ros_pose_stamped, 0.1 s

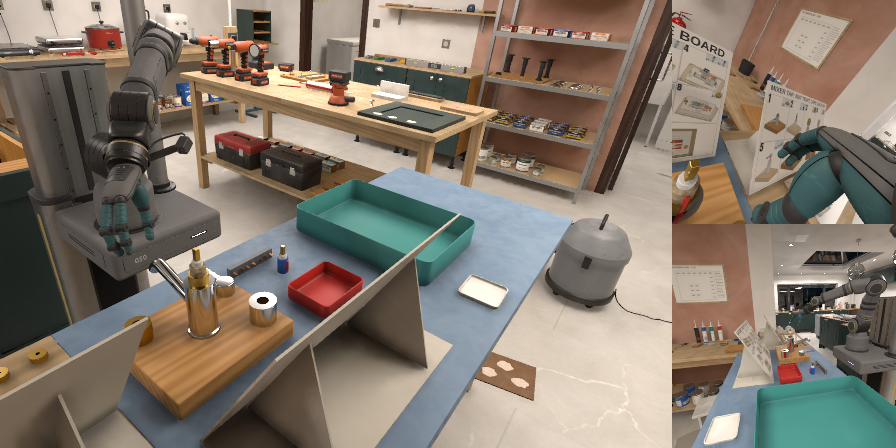R 442 -170 224, 32 -5 -95, 50 -84 21, 56, tips 13 5 104, 20 73 105, 5 74 106. Base. Camera 991 -430 560, -51 72 -47, 79 61 6
pose: {position: {x: 0.4420, y: -0.1699, z: 0.2239}, orientation: {x: 0.947, y: 0.277, z: 0.148, w: 0.069}}
gripper: {position: 0.0561}
thumb: {thumb_x: 0.0127, thumb_y: 0.0048, thumb_z: 0.1045}
index: {index_x: 0.0204, index_y: 0.0732, index_z: 0.1054}
middle: {middle_x: 0.0053, middle_y: 0.0739, middle_z: 0.1056}
base: {forward: 0.0000, left: 0.0000, turn_left: 0.000}

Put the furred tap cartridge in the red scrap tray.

pose: {position: {x: 0.4501, y: -0.1454, z: 0.2316}, orientation: {x: 0.977, y: 0.078, z: 0.193, w: 0.046}}
gripper: {position: 0.0564}
thumb: {thumb_x: 0.0127, thumb_y: 0.0044, thumb_z: 0.1045}
index: {index_x: 0.0200, index_y: 0.0741, index_z: 0.1054}
middle: {middle_x: 0.0053, middle_y: 0.0741, middle_z: 0.1056}
base: {forward: 0.0001, left: 0.0000, turn_left: 0.000}
